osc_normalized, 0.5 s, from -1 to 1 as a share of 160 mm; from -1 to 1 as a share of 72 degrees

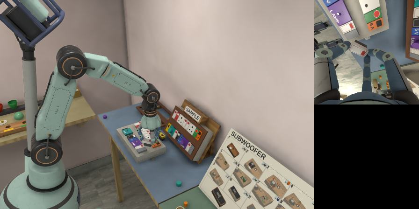R 411 -16 922, 0 -1 -100, 71 -70 1, 30, tips 0 -50 147, 8 6 146, -8 6 147. Base. Camera 60 -991 1735, 31 80 -51, 93 -38 -2

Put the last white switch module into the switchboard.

[-0.338, 0.800, -0.005, 0.002, -0.002, 0.517, 0.78, 0.000, 0.000, 0.000, 0.000, 0.000, 0.000, 0.000, 0.000, 0.000, 0.000, 0.000, 0.000]
